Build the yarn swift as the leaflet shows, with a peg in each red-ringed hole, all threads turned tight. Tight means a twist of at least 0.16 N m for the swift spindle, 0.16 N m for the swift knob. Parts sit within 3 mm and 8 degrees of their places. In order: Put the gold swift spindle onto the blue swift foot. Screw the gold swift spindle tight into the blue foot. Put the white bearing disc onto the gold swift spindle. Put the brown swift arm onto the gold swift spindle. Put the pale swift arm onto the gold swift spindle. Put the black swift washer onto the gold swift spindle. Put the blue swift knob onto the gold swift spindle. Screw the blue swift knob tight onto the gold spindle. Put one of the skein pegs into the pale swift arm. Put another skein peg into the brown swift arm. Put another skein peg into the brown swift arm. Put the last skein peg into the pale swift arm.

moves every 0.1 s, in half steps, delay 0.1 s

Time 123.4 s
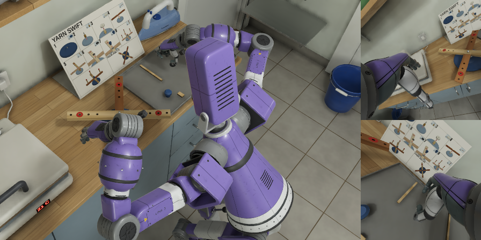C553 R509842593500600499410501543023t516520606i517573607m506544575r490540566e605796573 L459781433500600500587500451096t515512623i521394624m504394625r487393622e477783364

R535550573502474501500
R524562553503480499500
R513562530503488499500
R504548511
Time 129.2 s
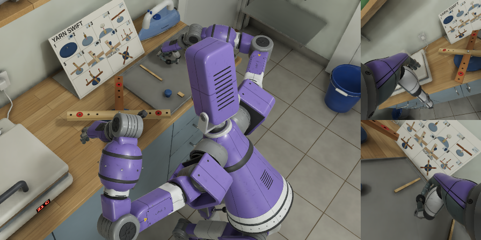C553 R509849595500600500403500526013t518527607i517565608m506545564r490542556e606799573 L459781433500600500587500451096t515512623i521394624m504394625r487393622e477783365

R447476408e459482508
R447478408e454476510
R448478406e448474509
R450480407e439476508
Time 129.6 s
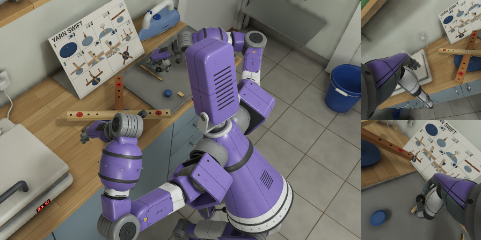C553 R499845577500600500403500526013t518527607i517565608m506545564r490542556e598796575 L459781433500600500587500451096t515512623i521394624m504394625r487393622e477783365

R448478406e434472505
R446478405
R447478408
R448478406499498502500
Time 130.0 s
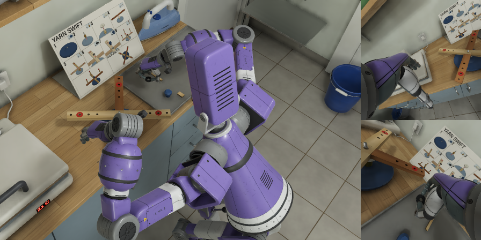C553 R487840556500600500403500526013t518527607i517565608m506545564r490542556e584790576 L459781433500600500587500451096t515512623i521394624m504394625r487393622e477783365

R448480406e413466485
R448480406
R447478408
R448480406
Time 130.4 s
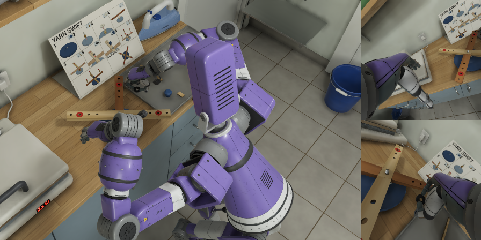C553 R476835536500600500403500525013t518527607i517565608m506545564r490542556e565783573 L459781433500600500587500451096t515512623i521394624m504394625r487393622e477783365

R447478408e410470457
R452482412e417470451
R457488421e427476452
R467500437
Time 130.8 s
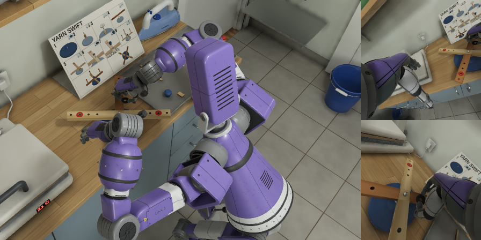C553 R466831517500600500403500525013t518527607i517565608m506545564r490542556e546777565 L459781433500600500587500451096t515512623i521394624m504394625r487393622e477783365

R478514461
R490526482
R497526497
R500516500
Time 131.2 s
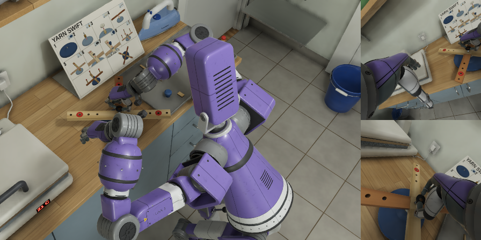C553 R462834510500600500403500525013t518527607i517565608m506545564r490542556e537777559 L459781433500600500587500451096t515512623i521394624m504394625r487393622e477783365

Rt499507496m500500499r500501499
hold
hold
hold
